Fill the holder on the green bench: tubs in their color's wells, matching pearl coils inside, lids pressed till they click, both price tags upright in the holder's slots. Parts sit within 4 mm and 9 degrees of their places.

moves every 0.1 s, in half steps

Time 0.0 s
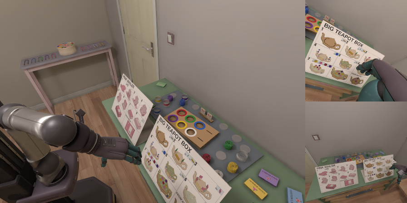C538 R468625330500600500596500527096t515488623i521606624m504606625r487607622l472604602e367597360

R498500499
hold
Ri501500500r500489501l500498501
Ri502500500m501500500r500458494l502476507
Ri502500500m502500500r502437467l506446496
Rm502500500r503450447l507439468
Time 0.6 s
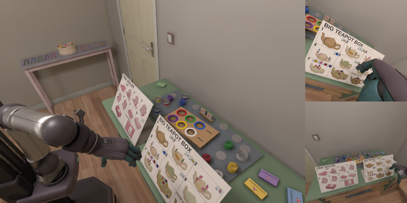C538 R468625330500600500596500527096t515488623i523605624m505606625r488562613l474577609e368597360

Rr502477457l505462455
Rl501489465
Rl500500486
Rr500500498l500501494
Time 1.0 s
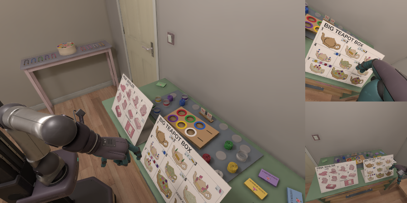C538 R468625330500600500596500527096t515488623i523606624m506606625r490539571l478538563e368597360

R498496499r500500498
R498490499r500500498e500492500
R498480499r500500498e500482500
R497470501e500470500
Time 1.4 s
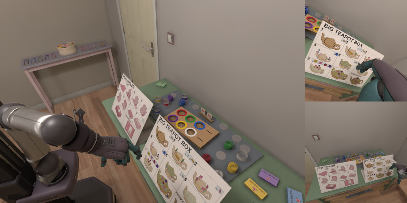C538 R468624330500600500596500527096t515488623i523606624m506606625r490539568l478539560e368596360

R497460501r500500498e500460500
R497452501r500501499e500452500
R498442499r500501499e500448500
R498434499e503446499
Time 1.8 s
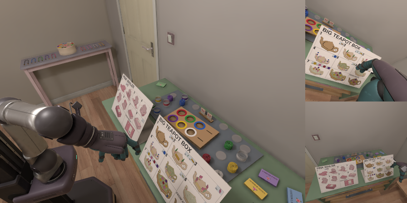C538 R467616330500600500596500527096t515488623i523606624m506606625r490540567l478539560e368589360

R498434499e503446499
R498438499e503446499
R498444499e500446500
R498444499e500446500
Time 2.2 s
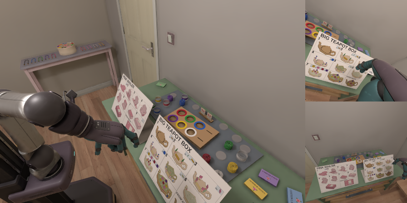C538 R467606330500600500596500527096t515488623i523606624m506606625r490540566l478539560e368580360

R498448499e500446500
R498446499e500446500
R498448499e500446500
R497444501e500446500
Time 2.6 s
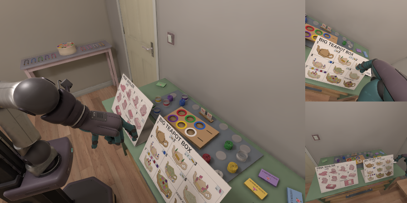C538 R467597330500600500596500527096t515488623i523606624m506606625r490540566l478539560e368571360

R497444501e500446500
R497444501e500446500
R498446499e500446500
R498448499e500446500
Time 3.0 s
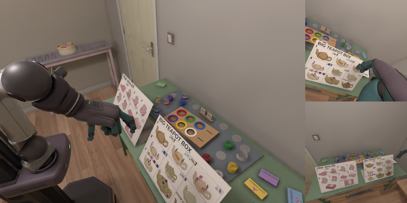C538 R467588330500600500596500527096t515488623i523606624m506606625r490540566l478539560e368562360

R498446499e500446500
R498446499e500446500
R498446499e500446500
R498444499e500446500
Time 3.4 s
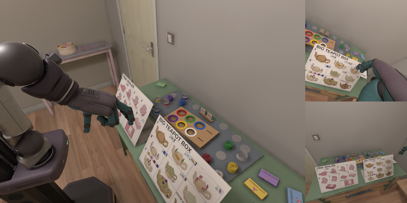C538 R467580330500600500596500527096t515488623i523606624m506606625r490540566l478539560e368553360

R498446499e500446500
R498444499e500446500
R497444501e500446500
R497444501e500446500
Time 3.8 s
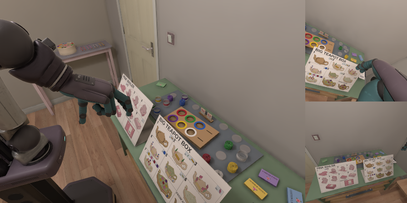C538 R468571330500600500596500527096t515488623i523606624m506606625r490540566l478539560e368544360

R497446501e500446500
R498448499e500446500
R498446499e500446500
R498446499e500446500
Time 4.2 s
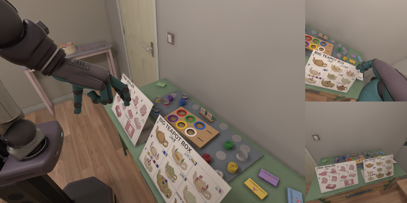C538 R468562330500600500596500527096t515488623i523606624m506606625r490540566l478539560e368536360

R498446499e500446500
R498446499e500446500
R498448499e498446499
R498454499e497446501
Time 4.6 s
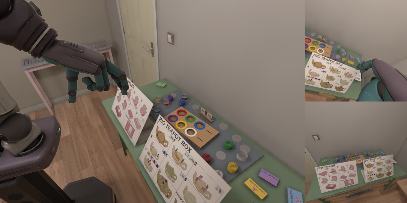C538 R468553330500600500596500527096t515488623i523606624m506606625r490540566l478539560e368527360

R497462501e495450501
R497474501e496464502
R497484501e497480501
hold
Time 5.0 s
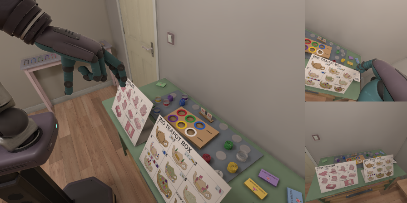C538 R468548330500600500596500527096t515488623i523606624m506606625r490540566l478539560e367520360

hold
hold
hold
B501499501
B507495504
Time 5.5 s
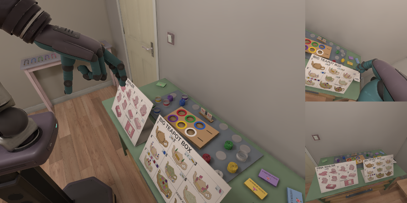C538 R468548330500600500596500527096t515488623i523606624m506606625r490540566l478539560e368520360

B518489510
B529483517
B539478522
B546473527
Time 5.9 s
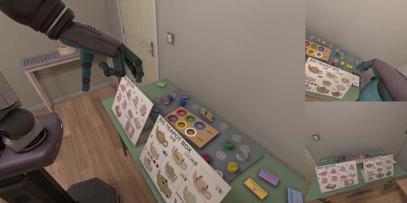C538 R480548333500600500595500531096t515488623i523606624m506606625r490540566l478539560e379520358

B553469530
B557467533
R501500498 B559466534
B559466534
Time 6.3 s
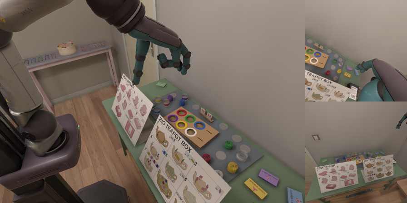C538 R508548339500600500592500539096t515488623i523606624m506606625r490540566l478539560e405520355

B557467533
B553470531
B547473528
B540477523
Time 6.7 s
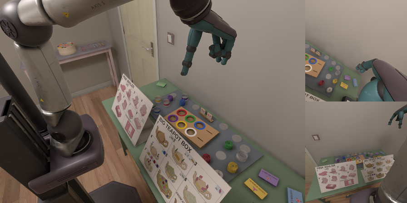C538 R535548348500600500588500548096t515488623i523606624m506606625r490540566l478539560e430520355

B530482518
B520488512
B509494506
hold
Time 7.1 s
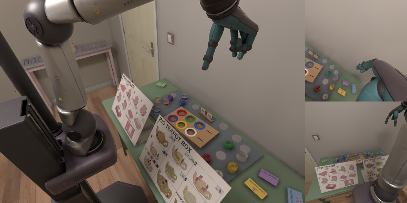C538 R546548353500600500586500551096t515488623i523606624m506606625r490540566l478539560e440520356

hold
hold
hold
hold
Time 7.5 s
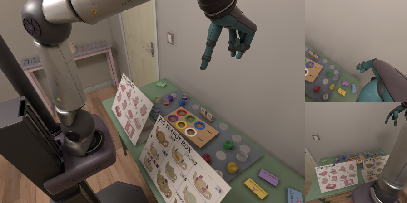C538 R545548353500600500586500551096t515488623i523606624m506606625r490540566l478539560e440520356

hold
hold
R506516501t500503501i500496501m500496500
R519538506500498500500t500512501i500485501m500488500
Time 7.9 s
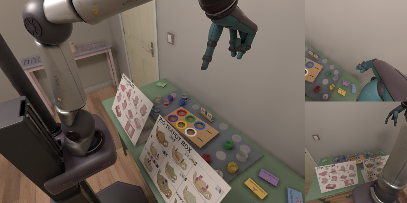C538 R545548353500600500586500551096t515488623i523604625m506605625r490540566l478539560e441520356

R536572514500496500500m500488500
R550596517t500512500i501489500m500488500
R558614519500496500500t500511500m500488500
R563624522500494500500t500506500i500495500m500495500
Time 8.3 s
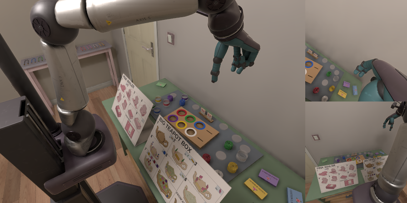C538 R552562355500600500585500553070t515504624i524589626m506589625r490540566l478539560e445521356

R563628522t500506500i500496500m500495500
R564628521501494498500t500501500i500501500m500499500
R563628522501494498500t500508500i500498500m500496500r500500499l501500499
R563628522t500501500i500501500m501500500
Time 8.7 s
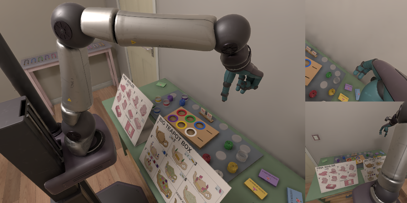C538 R564583359500600500583500556062t515509624i524587626m506585625r490540566l479539560e456524356

R563628522500494500500t500506500i500496500m500497500
R564628521t500498500i500498500m500499500
R563628522499494497500m500499500
R562628521499494497500m500501500r500500501
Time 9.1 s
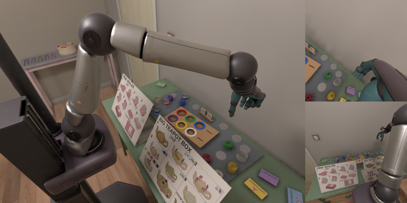C538 R575604363499600500581501558058t515511624i524584626m506583625r490540566l479539559e470530356

R561628523
R562628521500494500500
R562630521
R560630520501494498500
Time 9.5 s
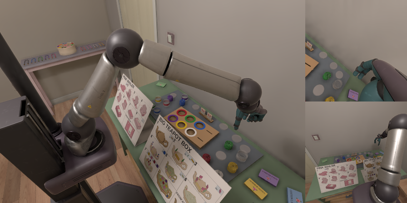C538 R585626366499600500579501561059t515510624i524584626m506584625r490540566l479539559e485540355

R560630520
R559628522501494498500e582594501
R559630522e579602506
R557632521500494500500
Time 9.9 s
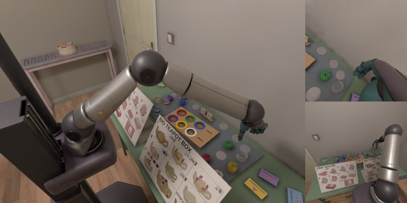C538 R595647370499600500578500563059t515510624i524584626m506584625r490540566l479539559e498555354

R555632520499494497500
R554632519499494497500
R548628516
R542622515501496498500
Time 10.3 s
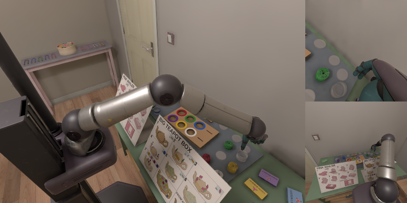C538 R605669373500600500576501566059t515510624i524584626m506584625r490540566l479539559e509574355

R530600512501496498500
R517572507
R507540504
hold
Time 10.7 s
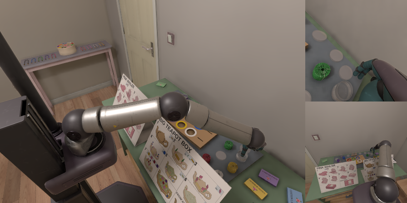C538 R609683374500600500574500567059t515510624i524584626m506584625r490540566l479539559e513589354

hold
hold
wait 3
R494496499
hold
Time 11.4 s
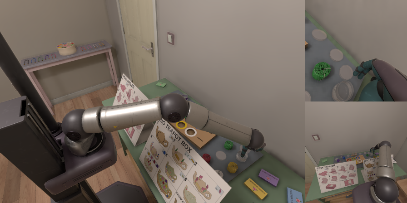C538 R609684375500600500574500567059t515510624i524584626m506584625r490540566l479539559e513590354

hold
hold
hold
R493508500
R489518503
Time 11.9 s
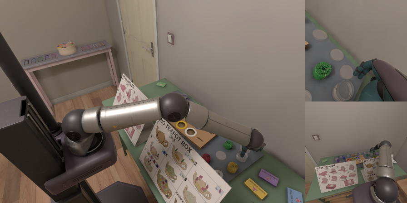C538 R609684374500600500574500567059t515510624i524584626m506584625r490540566l479539559e513589354

R489534503
R493542500t500501500
R496540500t500505500i500498500m500497500r500500499
R497532501t500503500i500497500
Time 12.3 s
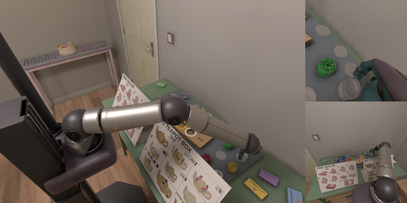C538 R608691375500600500574500567056t515512624i524583626m506583625r490540566l479539559e514592354

R497518501t500505500
Rt500499500
Rt500499500
Rt500504500i500495500m500495500
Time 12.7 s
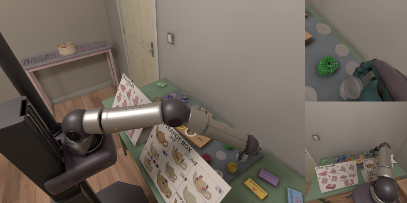C538 R608693375500600500574500567053t515513624i524581626m506581625r490540566l479539559e514594354

hold
Ri500495500m500495500
Rt500504500i500494500m500495500
Rt500501500i500499500m500499500
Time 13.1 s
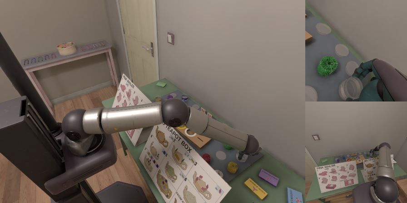C538 R608693375500600500574500567044t515516625i524576626m506575626r490540566l479539559e514594354

Rt500507499i500498499m500498499r500500499l500500499
Rt501512498i499496499m500496498r500500497l500500497
Rt501514498i499494499m500495498
R497494501i499492499m500493499r500500497l501500497
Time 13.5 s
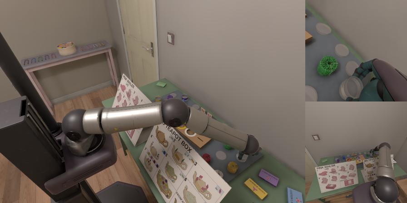C538 R608693375500600500574500567042t515518624i524576625m506576625r490540563l479539556e514594354

R497478501500498500500r500500497l501501498
R493458505500496500500l501501498
R474434517500490500500t501513498r500500497l500500498
R451420534500486500500e478406515
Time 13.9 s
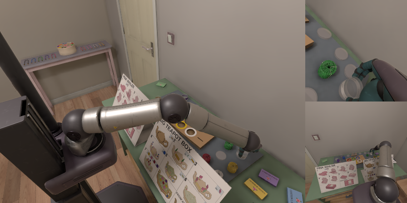C538 R606686376500600500572500569042t515518624i524575625m506575625r490540560l479540554e514590354

R423424555499480502500i499493499r500501497l500500498e469392517
R403440569499476502500e465396517
R390462580499474502500e465408510
R383478583500472500500r500501499l500501499e467424509
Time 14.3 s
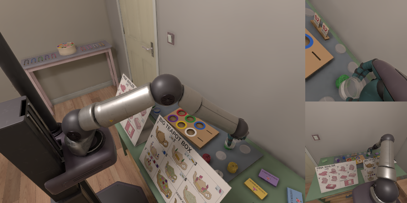C538 R591677387500600499563500578042t515518624i524575625m506575625r490541558l479540552e508572356

R382488585500472500500
R382494585502470501500
R382498585502470501500r499501499l500501499
R382500582502472501500
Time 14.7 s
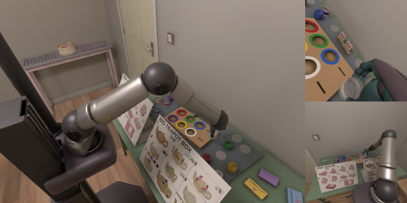C538 R572676401500600500549500587042t515518624i524575625m506575625r490542556l478541551e503562356

R382500582500474500500
R384502581500476500500
R395516576499478502500
R409534563499480502500
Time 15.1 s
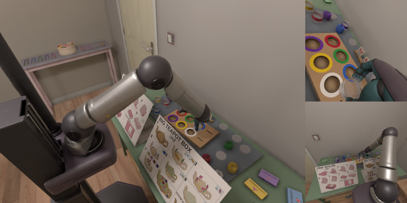C538 R554678415500600500537500593042t515518624i524575625m506575625r490542556l478542551e500558357

R439546541
R466546522e521532500
R487532506e517528498
Re510516499
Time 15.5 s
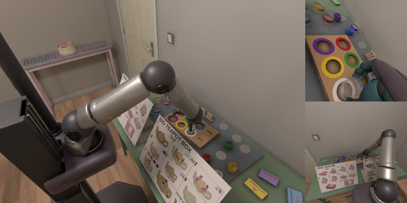C538 R548685419500600499533501594042t515518624i524575625m506575625r490542556l478542551e503562357

hold
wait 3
R501500498
hold
hold
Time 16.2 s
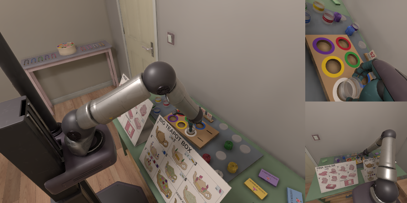C538 R549685419500600499533501594042t515518624i524575625m506575625r490542556l478542551e503563357

hold
R497504498502500497500
R497510498
R497514498502500497500
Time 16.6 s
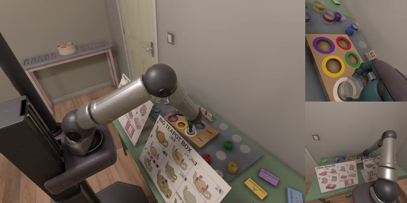C538 R549686419501600500533500594042t515518624i524575625m506575625r490542556l478542551e504564355

R498516499
R500516500
R498518499
R499518497
